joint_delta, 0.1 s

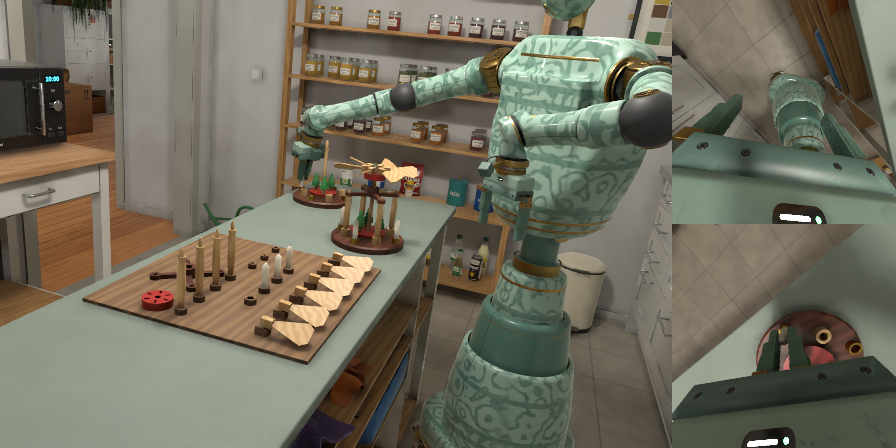R joints 53 57 -58 40 90 -75 72, 459 -656 67, 8 -19 -98, -93 -37 -1, 12. L joints 86 45 -107 134 99 -93 119, 298 163 160, -1 0 -100, 0 -100 0, 110. Torso joints 418. Base. Camera 1122 1088 504, -40 -87 -30, -92 39 10

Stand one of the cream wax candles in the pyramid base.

R499501500502500501501515 B500500500
